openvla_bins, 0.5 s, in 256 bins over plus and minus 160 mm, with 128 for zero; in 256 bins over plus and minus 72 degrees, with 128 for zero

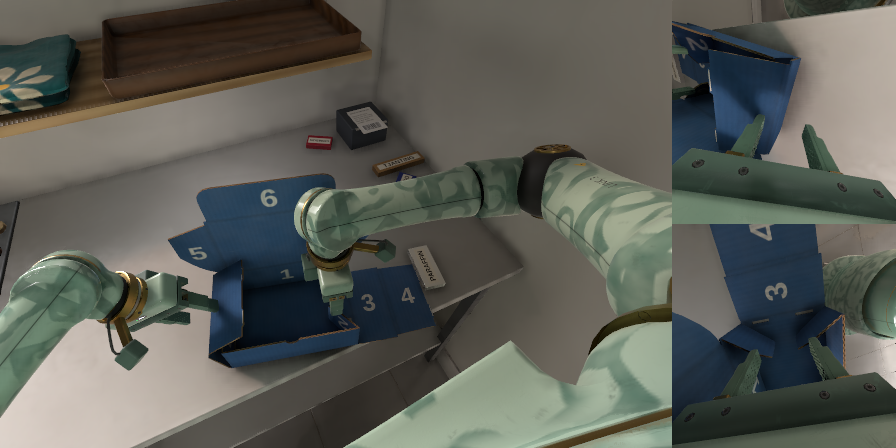R -7 120 595, 1 62 79, 21 77 -60, 68. L -239 151 561, 40 36 84, -88 41 24, 53. Base. Camera 622, 0 -63 -78

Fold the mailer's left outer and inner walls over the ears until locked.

128 128 128 128 128 128 160 129 126 125 122 143 123 123 128 128 128
